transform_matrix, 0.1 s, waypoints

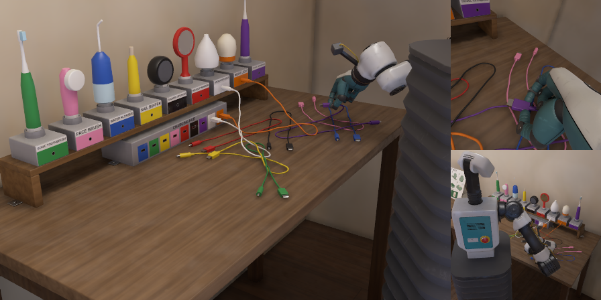R 211 -450 52, 44 -9 -89, -15 -99 3, 5, tips 16 33 107, 18 60 109, 7 45 62, -11 44 55, -23 42 51. Base. Camera 614 1021 533, -7 -92 -38, -100 8 -1
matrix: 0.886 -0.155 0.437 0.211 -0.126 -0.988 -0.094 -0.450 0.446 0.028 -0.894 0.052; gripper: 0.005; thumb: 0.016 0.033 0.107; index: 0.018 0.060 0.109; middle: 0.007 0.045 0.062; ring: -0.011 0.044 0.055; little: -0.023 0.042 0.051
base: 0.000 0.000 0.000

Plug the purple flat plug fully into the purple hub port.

matrix: 0.886 -0.145 0.441 0.211 -0.114 -0.989 -0.098 -0.452 0.450 0.036 -0.892 0.052; gripper: 0.000; thumb: 0.017 0.043 0.102; index: 0.020 0.049 0.102; middle: 0.007 0.044 0.063; ring: -0.010 0.043 0.056; little: -0.022 0.042 0.051
base: 0.003 0.009 0.036
